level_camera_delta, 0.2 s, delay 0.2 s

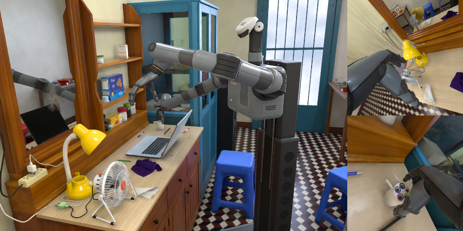R -124 666 2175, 1 100 0, -37 1 93, 52, tips 17 0 124, 28 93 125, 6 44 74, -13 40 67. L -147 296 1297, 0 100 0, 96 0 29, 96, tips 17 13 122, 29 -106 123, 6 -107 125, -18 -107 121. Base. Camera 741, -1 28 96, 100 3 0

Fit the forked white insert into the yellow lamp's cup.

R499504501500500500500t500500500i500500499m500500501r500500500 L500500500 B500500500
